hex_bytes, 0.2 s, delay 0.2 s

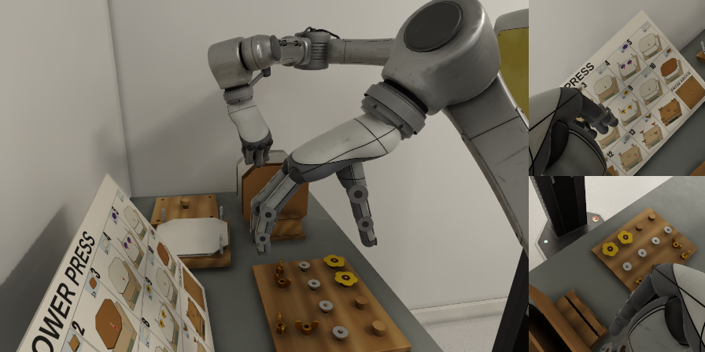R -17 230 779, -5 84 54, 47 50 -73, 3, tips 16 37 134, 17 65 135, 6 47 80, -11 43 71. L 64 197 356, 0 100 0, 100 0 5, 104, tips 9 10 133, 25 -112 135, 6 -113 135, -11 -113 131. Base. Camera 454, 1 33 94, 100 -2 0

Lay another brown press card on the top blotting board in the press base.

8A27C481267C8FA856F88800800800800800800800800800800800800800800800800800800000800800800800800800800800800800800800800800800
